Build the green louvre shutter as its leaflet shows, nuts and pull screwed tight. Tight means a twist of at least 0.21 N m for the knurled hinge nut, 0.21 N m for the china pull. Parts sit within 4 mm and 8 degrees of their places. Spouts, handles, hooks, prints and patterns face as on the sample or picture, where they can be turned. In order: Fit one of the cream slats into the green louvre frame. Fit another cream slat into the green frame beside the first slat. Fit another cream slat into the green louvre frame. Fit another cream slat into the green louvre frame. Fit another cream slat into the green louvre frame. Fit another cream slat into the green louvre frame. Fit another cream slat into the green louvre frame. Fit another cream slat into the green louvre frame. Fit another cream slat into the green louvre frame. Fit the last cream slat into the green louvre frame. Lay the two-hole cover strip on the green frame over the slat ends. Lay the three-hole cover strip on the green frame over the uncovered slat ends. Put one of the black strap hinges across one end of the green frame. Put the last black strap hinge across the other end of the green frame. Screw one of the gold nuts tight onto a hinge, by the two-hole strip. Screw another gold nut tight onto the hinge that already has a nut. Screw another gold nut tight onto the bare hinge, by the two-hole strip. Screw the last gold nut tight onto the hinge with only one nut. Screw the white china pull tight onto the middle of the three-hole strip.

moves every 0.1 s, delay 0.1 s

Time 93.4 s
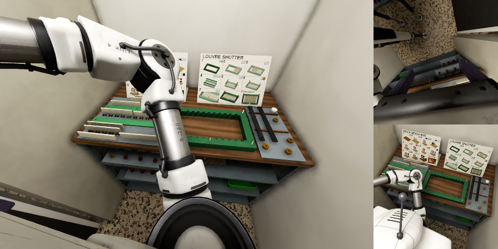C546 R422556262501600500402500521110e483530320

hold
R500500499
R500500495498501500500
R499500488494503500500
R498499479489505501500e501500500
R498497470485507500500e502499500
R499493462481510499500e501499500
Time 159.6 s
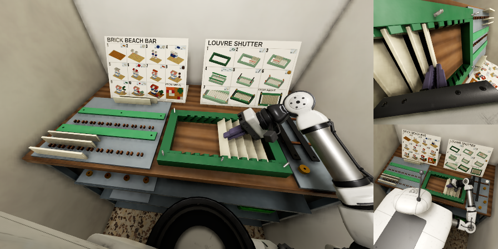C546 R537597326430571506429429507006e595590240

hold
hold
hold
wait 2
R504496500
R506490500
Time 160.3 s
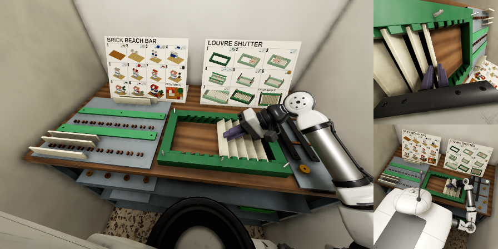C546 R537597326430571506429429507011e595590240

R502479499
R491471499500498499500
R475465499500494497500e503469519
R459464498499489495507
R445472497500484492500
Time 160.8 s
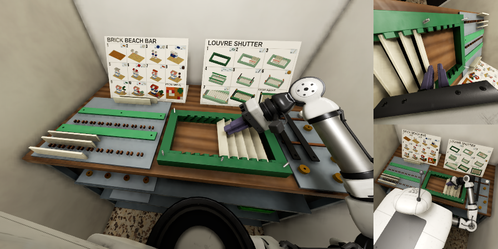C546 R532584326432573503427432503011e596577247

R438483496501480491500e494464551
R434494496501478490500
R434499496502477489500
R433502497503477489500e475468566
R434502497504477490500e467466565
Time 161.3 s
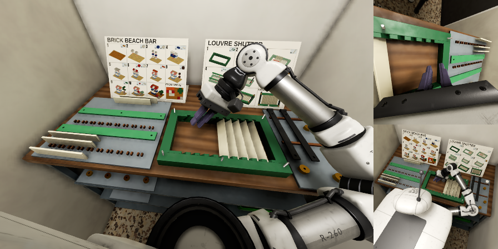C546 R504578324446583484420444478018e592564270

R434501497505478490500e460467564
R434501498506478491500
R434501499507477491500e443485568
R434501500508477492500
R434501500508477493500e429489556
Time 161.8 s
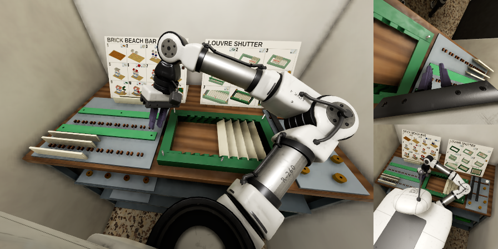C546 R468579322473593475430464439018e562549310

R433501500509477493500e422493550
R433501500509478494500e420493540
R432501501510478494500e420487527
R433500501511477495500e421485517
R432501501511477496500e421487509
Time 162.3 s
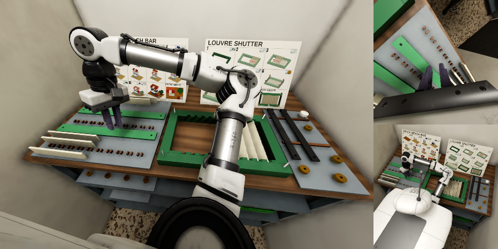C546 R434579321493598484457483411018e522543328

R432501502510479497500e424492503
R433501502510481498500e427495497
R438500502508485499500e436498493
R446500502505491500500e446500491
R461500502503496501500e462501492
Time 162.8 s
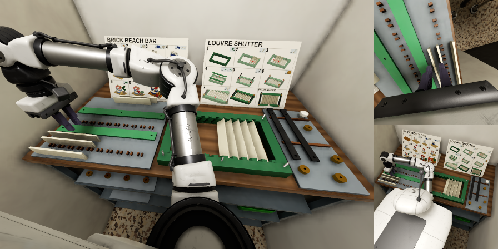C546 R401579321501600498488498401018e487540326

R476501501e477501495
R489501501
hold
R500500501500500500500
hold
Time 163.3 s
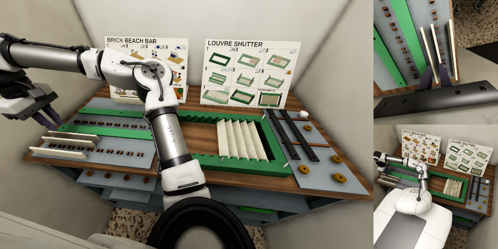C546 R392580321500600500490500401018e481541325

hold
R501506503e503498504
R502513505
R504522508
R504528510
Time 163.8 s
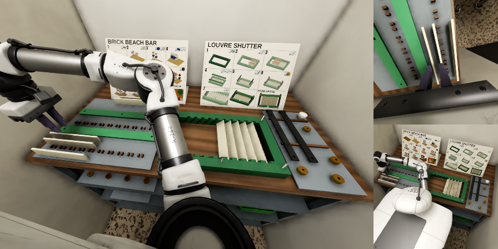C546 R393585323500600500490500401018e482544327

R503525508
R501519504
R500515501e502504502
R500512500
R500507500
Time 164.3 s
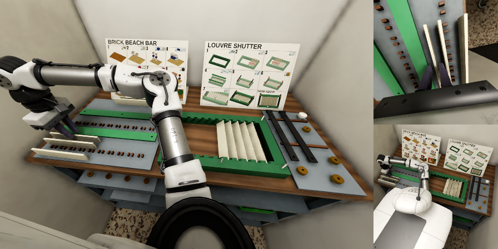C546 R394596325500600500490500401018e484548329

R500503500
hold
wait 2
R500499500500500500482
hold
hold
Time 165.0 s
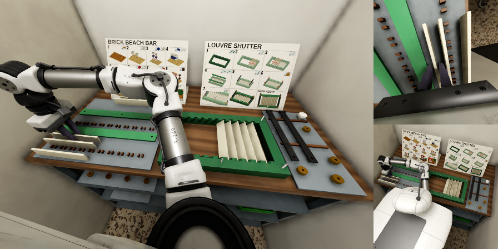C546 R394597325500600500490500401018e484549329

hold
hold
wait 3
R500494500
R500486500
R500474500
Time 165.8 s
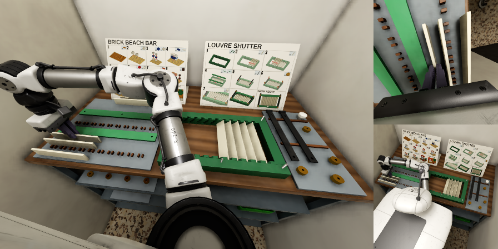C546 R394596325500600500490500401006e484549329

R502465500e500484493
R512465499499501500500e509481494
R525470499498504500500
R543480499496508501500
R556487498493513501500e557496506
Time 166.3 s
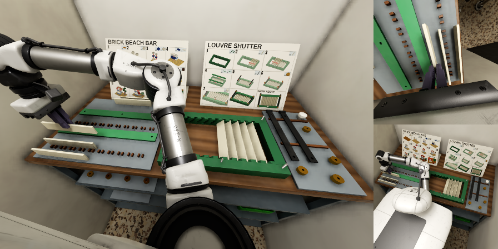C546 R400580325500600498486498401006e492541328

R564494498491518502500e568501505
R566498497489521502500e572504500
R566500497489522503500e575509495
R565500497489523504500e576512489
R565500497489523505500e577516483
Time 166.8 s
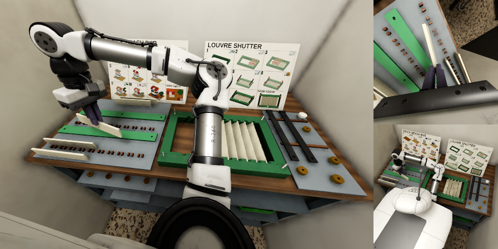C546 R429578324494599486459484410006e521542328

R565500497489523506500e577519476
R565500498490523507500e574522469
R564499499491523507500e572525462
R564499499491522508500e568528455
R564499499492522509500e563529448
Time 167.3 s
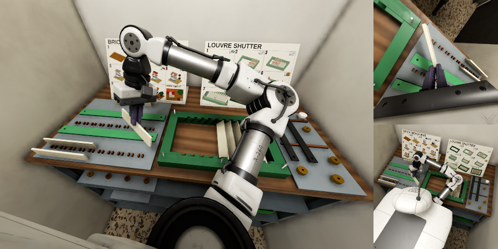C546 R464577324473593475429463440006e565555310

R564499500493523510500e558530441
R564499500494523510500
R564499501495523510500
R564499502495522510500
R564499502496522510500e526532437
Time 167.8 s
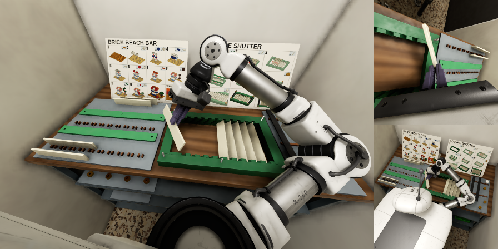C546 R496577324448583482420445476006e590572280

R564500502497522510500e520530438
R564504502499521510500e513531440
R561510502499519509500e507531447
R551519502500514506500
R538525501500508503500
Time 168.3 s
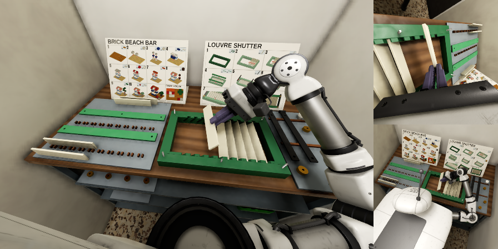C546 R525578325431573499427431504006e596584256

R522525501500503501500
R510519501
R503510500500500500500
R500504500
hold
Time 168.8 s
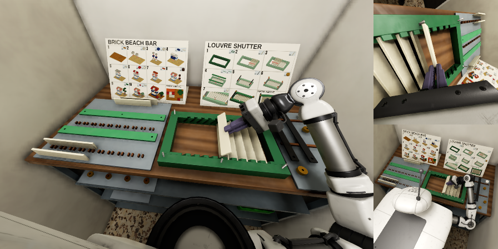C546 R536588326429570504430429509006e595595248

hold
hold
R500504500
R500508500
R500510500
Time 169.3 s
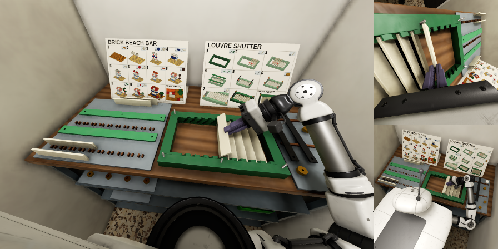C546 R536589326429570504430429509006e595595248

R500509501
R500507502500499499500
R499507502501499499500
R497507502e500502498
R494508501501500500500
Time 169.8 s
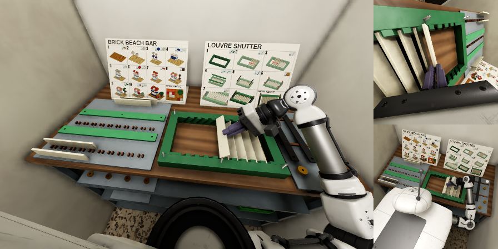C546 R535594327429571504430429507006e594598248

R491510500501501500500
R489512500
R489511501501501499500
R490510501
R493506500
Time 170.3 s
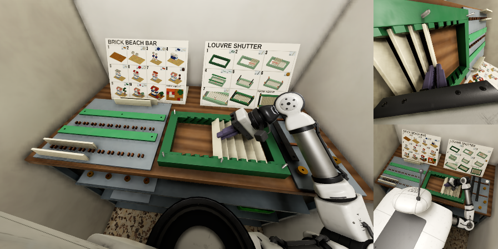C546 R531598327430571506429430507006e594601247

R497502500
hold
hold
R500500500500500501510
R500500500500500501505
hold
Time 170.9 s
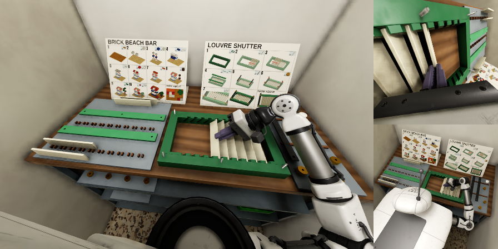C546 R529599327429571506430429507006e593602247

hold
hold
hold
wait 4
R504496500
R506490499
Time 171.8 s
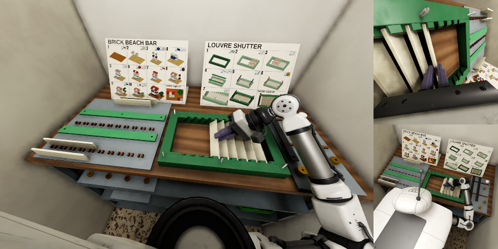C546 R529599327429570506430429507011e593602247

R503481499500500499500
R494473498500498499500e505478507
R478466497500495497500
R463464496500490495507
R449472494500485492500
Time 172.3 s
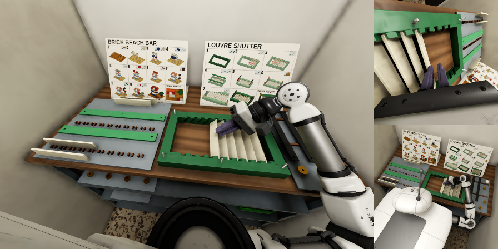C546 R528589326431572504428430505011e595594251

R441482493501480491500e495461552
R437492493502478490500
R436498493502477489500
R436501493503477489500e474465564
R436502493504477490500e465463564
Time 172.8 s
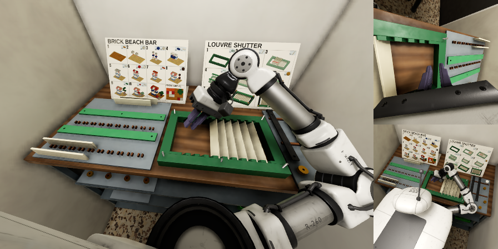C546 R499580322446583485420444478018e591574278

R437501494505477490500
R437501495506477491500
R437501495507477491500
R436501495507477492500e434469551
R436501496508477492500e429469543
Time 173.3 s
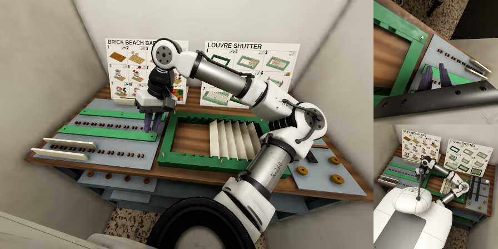C546 R467581319470592476428462442018e567557310

R436501497509478493500e425473536
R436501497510478494500e423478529
R435501498510477495500e422481522
R435501498511477495500e421484514
R435500499511478496500e420496511
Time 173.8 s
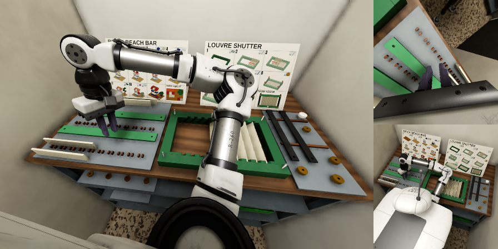C546 R435582317491598483454481413018e529544327

R435500499511479497500e421505507
R435501499509481498500
R441501499507486499500
R450501499505491500500
R464501500503496500500
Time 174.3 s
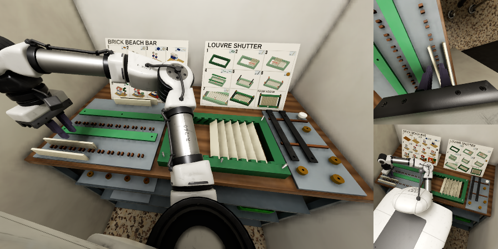C546 R402581315500600497486497401018e490544328

R477501500
R490501501e492498497
R497501501500500501500
R500500501
hold
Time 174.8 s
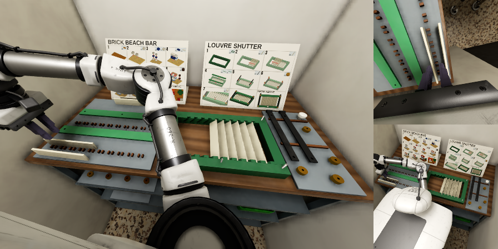C546 R391582314500600500490500401018e479544326

hold
R501506503
R502512505
R504521509
R505526510
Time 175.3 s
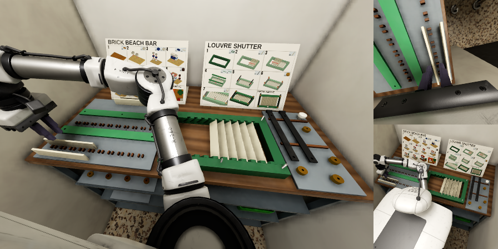C546 R392585316500600500490500401018e480545326

R504526508
R501521503e503507503
R500515501
R500512500
hold
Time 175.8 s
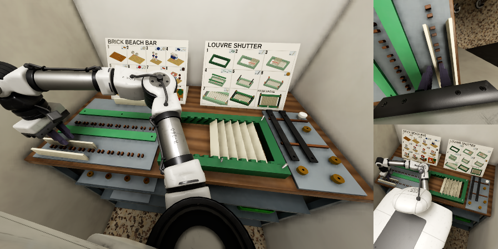C546 R393596318500600500490500401018e483550329

R500503500
hold
hold
R500500500500500500482
hold
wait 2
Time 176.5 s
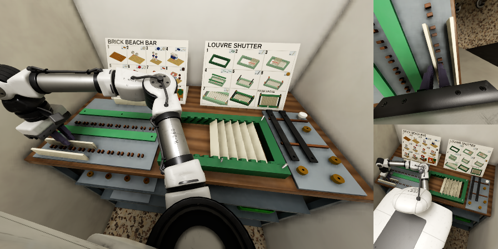C546 R393597318500600500490500401006e483550329

hold
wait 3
R500493500
R500485500
R500473500
R503464500e500484494
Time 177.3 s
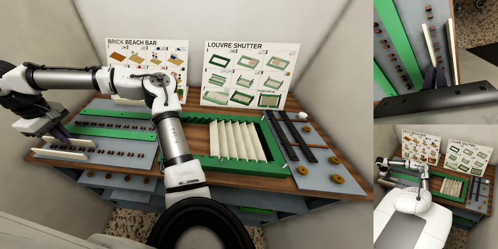C546 R393591318500600500490500401006e482548329

R514464500499502500500e511482496
R529470501498505500500e526485500
R547481502495510500500e546492505
R560489501492515501500e561498507
R566496501489521502500e572505506
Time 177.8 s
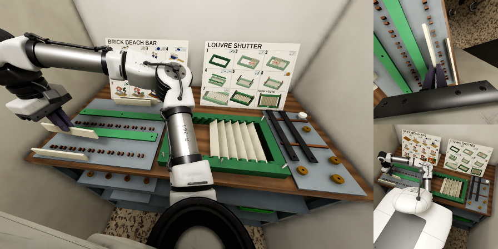C546 R410578319498600494477494403006e499543329

R568498500488524503500e577511502
R568500500488524504500e580514495
R567500501489524505500
R567500502489525506500
R566499502489525507500e581525472
